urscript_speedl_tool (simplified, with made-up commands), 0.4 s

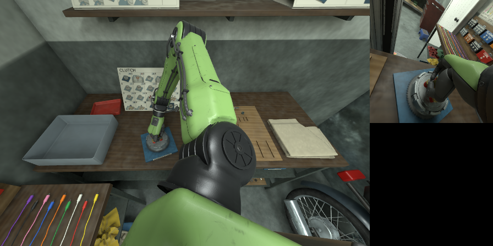R -140 596 361, 0 100 0, -40 0 -92, 1, tips 18 35 107, 19 56 108, 7 45 69, -11 41 61. Base. Head -66 52. Camera 690, 0 79 61, 100 0 0

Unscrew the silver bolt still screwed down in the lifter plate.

speedl(in_tool([0.000, 0.000, 0.000, 0.00, 0.00, 0.00]), a=5)
rq_move(255)
set_thumb([-0.008, 0.004, -0.002])
set_index([0.006, -0.004, -0.001])
set_middle([0.000, 0.000, 0.000])
set_ring([0.000, 0.000, 0.000])
set_base([0.000, 0.000, 0.000])
set_head([0.00, 0.00])
